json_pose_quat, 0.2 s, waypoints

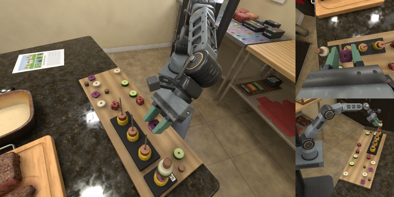R 701 84 217, 62 -35 -70, -49 -87 0, 34. Base. Camera 908 151 552, -62 -27 -74, -45 89 5
{"arm": {"position": [0.701, 0.084, 0.217], "rotation": [0.096, 0.894, -0.232, 0.372], "gripper": 0.034}, "base": [0.000, 0.000, 0.000]}

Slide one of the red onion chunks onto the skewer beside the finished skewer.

{"arm": {"position": [0.714, 0.077, 0.217], "rotation": [0.096, 0.893, -0.232, 0.372], "gripper": 0.033}, "base": [0.000, 0.000, -0.001]}
